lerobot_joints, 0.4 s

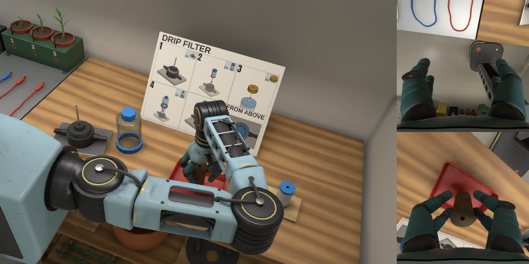R joints 91 92 -95 123 87 -86 -86, 363 -379 91, 0 0 -100, -45 89 0, 36, tips 18 -26 131, 19 26 131, -19 26 131, -19 -27 131. L joints 38 114 -17 138 -60 91 -53, 287 329 234, 0 0 -100, 0 -100 0, 112, tips 19 66 131, 19 -66 131, -19 -66 131, -19 66 131. Torso joints 628. Base. Camera -304 -441 896, 71 9 -69, 23 -97 11
{"right_j1.pos": 90.8, "right_j2.pos": 92.2, "right_j3.pos": -95.4, "right_j4.pos": 123.3, "right_j5.pos": 87.4, "right_j6.pos": -86.3, "right_j7.pos": -85.9, "right_grip.pos": 32, "right_thumb_x.pos": 18.4, "right_thumb_y.pos": -25.8, "right_thumb_z.pos": 131.1, "right_index_x.pos": 18.6, "right_index_y.pos": 26.0, "right_index_z.pos": 131.3, "right_middle_x.pos": -18.6, "right_middle_y.pos": 25.9, "right_middle_z.pos": 131.1, "right_ring_x.pos": -18.6, "right_ring_y.pos": -26.9, "right_ring_z.pos": 131.3, "left_j1.pos": 38.4, "left_j2.pos": 114.0, "left_j3.pos": -17.2, "left_j4.pos": 137.6, "left_j5.pos": -60.2, "left_j6.pos": 91.2, "left_j7.pos": -53.5, "left_grip.pos": 100, "left_thumb_x.pos": 18.6, "left_thumb_y.pos": 66.1, "left_thumb_z.pos": 131.0, "left_index_x.pos": 18.6, "left_index_y.pos": -66.1, "left_index_z.pos": 131.0, "left_middle_x.pos": -18.6, "left_middle_y.pos": -66.1, "left_middle_z.pos": 131.0, "left_ring_x.pos": -18.6, "left_ring_y.pos": 66.1, "left_ring_z.pos": 131.0, "t1.pos": 627.5, "forward.pos": 0.0, "left.pos": 0.0, "turn_left.pos": 0.0}

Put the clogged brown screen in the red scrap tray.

{"right_j1.pos": 87.8, "right_j2.pos": 91.8, "right_j3.pos": -97.4, "right_j4.pos": 122.9, "right_j5.pos": 84.7, "right_j6.pos": -81.9, "right_j7.pos": -85.5, "right_grip.pos": 34, "right_thumb_x.pos": 18.4, "right_thumb_y.pos": -28.9, "right_thumb_z.pos": 131.1, "right_index_x.pos": 18.6, "right_index_y.pos": 29.0, "right_index_z.pos": 131.3, "right_middle_x.pos": -18.6, "right_middle_y.pos": 22.0, "right_middle_z.pos": 129.7, "right_ring_x.pos": -18.6, "right_ring_y.pos": -20.7, "right_ring_z.pos": 129.6, "left_j1.pos": 38.5, "left_j2.pos": 114.0, "left_j3.pos": -17.3, "left_j4.pos": 137.7, "left_j5.pos": -60.1, "left_j6.pos": 91.2, "left_j7.pos": -53.5, "left_grip.pos": 100, "left_thumb_x.pos": 18.6, "left_thumb_y.pos": 66.1, "left_thumb_z.pos": 131.0, "left_index_x.pos": 18.6, "left_index_y.pos": -66.1, "left_index_z.pos": 131.0, "left_middle_x.pos": -18.6, "left_middle_y.pos": -66.1, "left_middle_z.pos": 131.0, "left_ring_x.pos": -18.6, "left_ring_y.pos": 66.1, "left_ring_z.pos": 131.0, "t1.pos": 627.6, "forward.pos": -0.1, "left.pos": -0.1, "turn_left.pos": 0.0}
